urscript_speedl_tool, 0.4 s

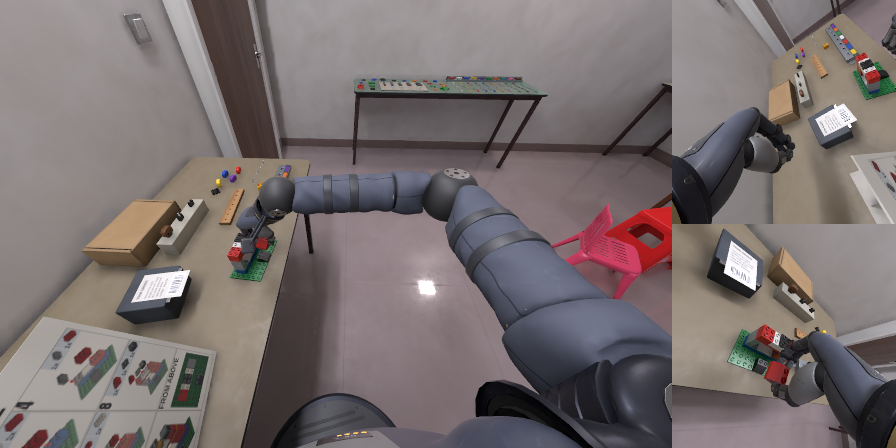R -194 459 388, 8 98 19, -94 1 34, 26, tips 15 25 124, 24 67 125, 6 67 125, -10 42 56, -22 41 51. L -519 293 156, 0 100 0, 23 0 -97, 0, tips 15 -41 124, 23 -50 125, 6 -49 125, -10 -41 60, -22 -40 55. Base. Head -13 46. Camera 599, 0 72 70, 100 0 0

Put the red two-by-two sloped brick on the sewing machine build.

speedl(in_tool([0.070, 0.175, -0.014, -0.10, -0.01, -0.44]), a=5) # right
rq_move(224) # right
set_thumb([0.000, 0.000, 0.000]) # right
set_index([0.000, 0.000, 0.000]) # right
set_middle([0.000, 0.000, 0.000]) # right
set_ring([0.000, 0.000, 0.000]) # right
set_little([0.000, 0.000, 0.000]) # right
speedl(in_tool([0.000, 0.000, 0.000, 0.00, 0.00, 0.00]), a=5) # left
rq_move(255) # left
set_thumb([0.000, 0.000, 0.000]) # left
set_index([0.000, 0.000, 0.000]) # left
set_middle([0.000, 0.000, 0.000]) # left
set_ring([0.000, 0.000, 0.000]) # left
set_little([0.000, 0.000, 0.000]) # left
set_base([0.000, 0.000, 0.000])
set_head([0.00, 0.00])
